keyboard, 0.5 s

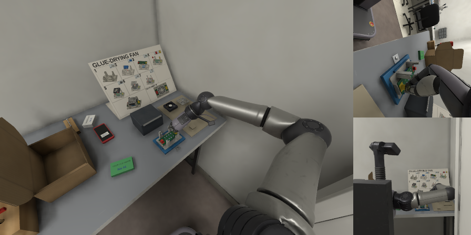R -8 468 397, -32 88 35, -74 0 -67, 0, tips 9 35 104, 14 40 105, 5 38 53, -8 36 47. Base. Head -27 44. Camera 513, 0 70 72, 100 0 0

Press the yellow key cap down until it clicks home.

> thumb 0 -2 1 index -2 5 2 middle 0 -1 4 ring 0 -2 4
